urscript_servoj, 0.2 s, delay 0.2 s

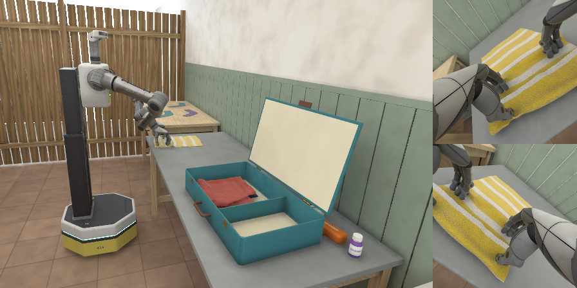R joints 65 42 -118 120 5 -69 123, 484 -82 19, -2 4 -100, 99 12 -1, 51, tips 13 17 134, 25 84 136, 6 85 135, -12 85 132. L joints 45 44 -93 120 5 -74 101, 488 89 21, -2 -5 -100, -100 9 2, 46, tips 14 -20 134, 24 -82 135, 7 -82 135, -12 -82 131. Torso joints 791. Base. Camera 185 -2140 685, 32 90 -30, 95 -32 5
servoj([1.1427, 0.7264, -2.0508, 2.0949, 0.0814, -1.2036, 2.1537]) # right
rq_move(129) # right
set_thumb([0.013, 0.017, 0.134]) # right
set_index([0.025, 0.084, 0.136]) # right
set_middle([0.006, 0.085, 0.135]) # right
set_ring([-0.012, 0.085, 0.132]) # right
servoj([0.7840, 0.7659, -1.6228, 2.0947, 0.0794, -1.2939, 1.7650]) # left
rq_move(142) # left
set_thumb([0.014, -0.020, 0.134]) # left
set_index([0.024, -0.082, 0.135]) # left
set_middle([0.007, -0.082, 0.135]) # left
set_ring([-0.012, -0.082, 0.131]) # left
set_torso([0.791])
set_base([0.000, 0.000, 0.0000])

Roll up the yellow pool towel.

servoj([1.1908, 0.7436, -2.0483, 2.1331, 0.1636, -1.1811, 2.1474]) # right
rq_move(170) # right
set_thumb([0.015, 0.026, 0.134]) # right
set_index([0.025, 0.077, 0.136]) # right
set_middle([0.006, 0.077, 0.135]) # right
set_ring([-0.012, 0.078, 0.132]) # right
servoj([0.8038, 0.7805, -1.6033, 2.1325, 0.1514, -1.3124, 1.7558]) # left
rq_move(165) # left
set_thumb([0.015, -0.024, 0.134]) # left
set_index([0.024, -0.076, 0.135]) # left
set_middle([0.007, -0.076, 0.135]) # left
set_ring([-0.012, -0.076, 0.131]) # left
set_torso([0.789])
set_base([0.000, 0.000, 0.0001])
